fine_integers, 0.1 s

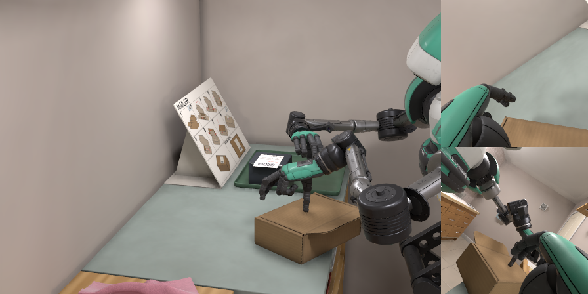R 411 -149 129, -15 69 -71, -15 70 70, 71, tips 15 4 124, 24 90 126, 6 90 125, -10 40 66, -22 39 60. L 489 60 105, 29 -2 -96, -96 -1 -29, 96, tips 14 10 123, 24 -103 125, 7 -104 125, -10 -41 66, -22 -39 59. Base. Camera 455 1573 736, 12 -94 -31, -99 -13 -1
41115,-14921,12890,2988,-28195,-11592,7076,1488,391,12412,2381,8970,12583,647,8962,12548,-1022,4003,6568,-2158,3884,5970,48882,5998,10538,-20826,20637,-3296,9600,1390,997,12343,2360,-10328,12503,669,-10380,12536,-977,-4060,6607,-2168,-3893,5940,0,0,0

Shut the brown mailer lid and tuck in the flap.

36194,-11992,11559,2125,-28394,-11812,7109,1495,399,12415,2427,8993,12569,642,8904,12538,-1025,3977,6554,-2112,3887,5922,48829,7196,10616,-20775,20630,-3314,9583,1219,1060,12317,2365,-10308,12509,674,-10359,12538,-978,-4061,6616,-2151,-3894,5943,-10,-3,0
